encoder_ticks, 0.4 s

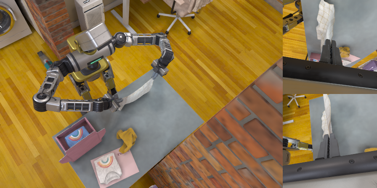R joints 122 38 -117 106 -28 42 -55, 408 2 255, -6 75 -66, 100 8 0, 2. L joints 69 67 -39 107 109 -107 -41, 387 281 254, 3 -37 -93, 100 8 -1, 2. Torso joints 430. Base. Camera 874 -293 1546, -30 30 -90, 57 82 8
3434,2479,720,3259,1726,2526,1418,2,2839,2806,1599,3270,3283,833,1586,2,430,0,0,2048

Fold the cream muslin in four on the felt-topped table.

3329,2419,730,3111,1732,2553,1328,0,2818,2735,1554,3154,3184,864,1497,1,430,0,0,2048
